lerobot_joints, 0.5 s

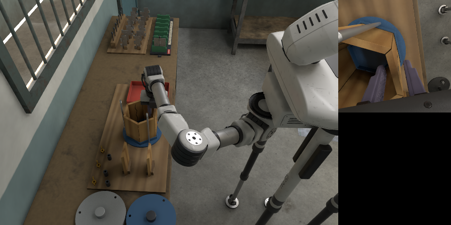R joints -40 107 83 114 72 90 17, 654 -146 969, 0 0 -100, -100 4 0, 30. Torso joints 596. Camera 585 653 1829, 0 -68 -73, -100 -2 1
{"j1.pos": -39.6, "j2.pos": 106.6, "j3.pos": 82.9, "j4.pos": 113.6, "j5.pos": 72.2, "j6.pos": 89.9, "j7.pos": 17.1, "grip.pos": 28, "t1.pos": 596.0}

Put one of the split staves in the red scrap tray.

{"j1.pos": -39.7, "j2.pos": 106.7, "j3.pos": 82.9, "j4.pos": 113.7, "j5.pos": 72.4, "j6.pos": 89.8, "j7.pos": 17.0, "grip.pos": 0, "t1.pos": 596.0}
